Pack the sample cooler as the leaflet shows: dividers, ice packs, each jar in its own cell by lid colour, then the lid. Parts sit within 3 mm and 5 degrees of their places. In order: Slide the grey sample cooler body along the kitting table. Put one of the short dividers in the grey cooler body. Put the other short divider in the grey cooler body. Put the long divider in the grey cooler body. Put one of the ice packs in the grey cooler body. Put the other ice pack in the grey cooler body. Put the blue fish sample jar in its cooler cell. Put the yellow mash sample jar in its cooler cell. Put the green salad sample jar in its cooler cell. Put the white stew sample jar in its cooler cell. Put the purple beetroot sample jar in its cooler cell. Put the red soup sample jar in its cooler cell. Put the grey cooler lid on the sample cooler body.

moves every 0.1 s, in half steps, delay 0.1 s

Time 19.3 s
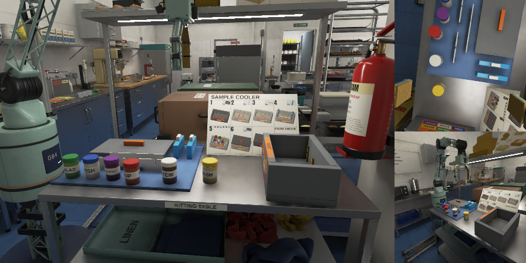C517 R486509493500600500511500599176e377390525

hold
B500496500
B500485500
B500471500
B500458500
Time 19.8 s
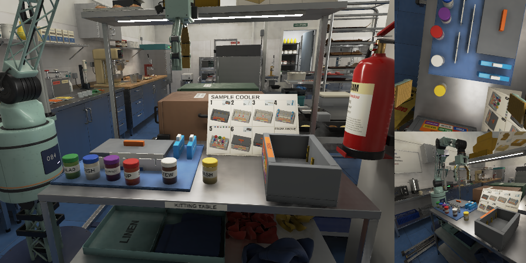C517 R485508490500600499511501599176e377390522

B500449500
B500444500
B500443500
B500448500
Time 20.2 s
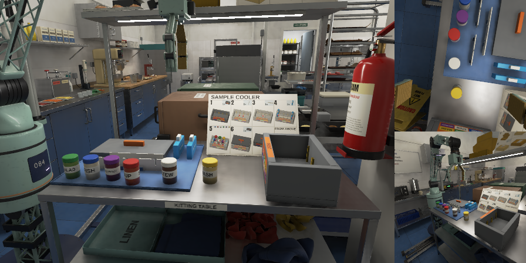C517 R483509468500600500511500599176e375390502

B500457500
B500469500
B500483500
hold
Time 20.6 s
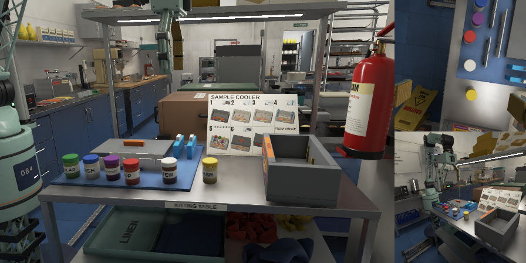C517 R481509451500600501511499599176e372390483

hold
hold
hold
hold
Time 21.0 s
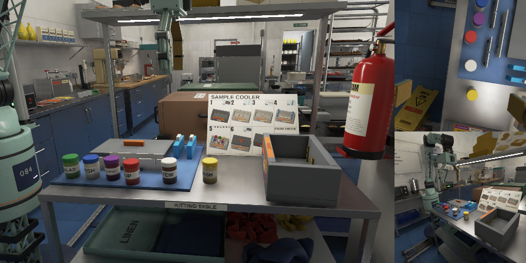C517 R481509451500600500511500599176e372390482

hold
E509499
E532497
E560494
E580492
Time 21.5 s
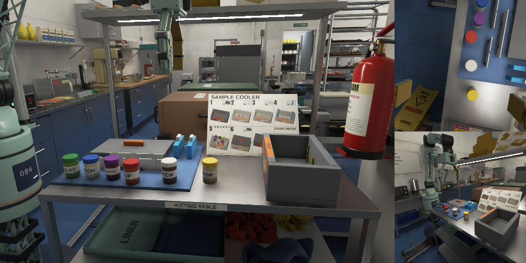C517 R481509451500600500511500599176e372390482

E579492
E556495
hold
hold
